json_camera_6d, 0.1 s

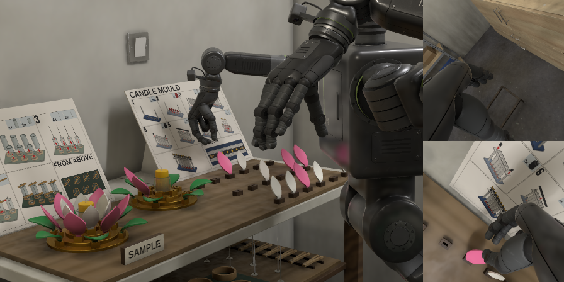R -5 -8 2028, 38 92 -8, -73 36 58, 14, tips 15 32 124, 23 62 125, 6 62 125, -10 40 66, -22 40 59. L 116 -10 1017, 2 98 19, 82 -13 55, 96, tips 15 12 123, 21 -106 124, 4 -106 125, -13 -107 122, -28 -104 102. Base. Camera 504, -3 -98 -19
{"right": {"position": [-0.005, -0.008, 2.028], "rotation": [-0.566, 0.166, -0.807, -0.729, 0.356, 0.584], "gripper": 0.014, "thumb": [0.015, 0.032, 0.124], "index": [0.023, 0.062, 0.125], "middle": [0.006, 0.062, 0.125], "ring": [-0.010, 0.040, 0.066], "little": [-0.022, 0.040, 0.059]}, "left": {"position": [0.116, -0.010, 1.017], "rotation": [-0.568, -0.142, 0.810, 0.822, -0.126, 0.555], "gripper": 0.096, "thumb": [0.015, 0.012, 0.123], "index": [0.021, -0.106, 0.124], "middle": [0.004, -0.106, 0.125], "ring": [-0.013, -0.107, 0.122], "little": [-0.028, -0.104, 0.102]}, "base": [0.000, 0.000, 0.000]}

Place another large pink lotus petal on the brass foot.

{"right": {"position": [0.008, 0.003, 2.043], "rotation": [-0.630, 0.165, -0.759, -0.683, 0.348, 0.642], "gripper": 0.014, "thumb": [0.015, 0.032, 0.124], "index": [0.023, 0.061, 0.125], "middle": [0.006, 0.062, 0.125], "ring": [-0.010, 0.040, 0.066], "little": [-0.022, 0.040, 0.059]}, "left": {"position": [0.116, -0.010, 1.017], "rotation": [-0.568, -0.142, 0.810, 0.822, -0.126, 0.555], "gripper": 0.096, "thumb": [0.015, 0.012, 0.123], "index": [0.021, -0.106, 0.124], "middle": [0.004, -0.106, 0.125], "ring": [-0.013, -0.107, 0.122], "little": [-0.028, -0.104, 0.102]}, "base": [0.000, 0.000, 0.000]}
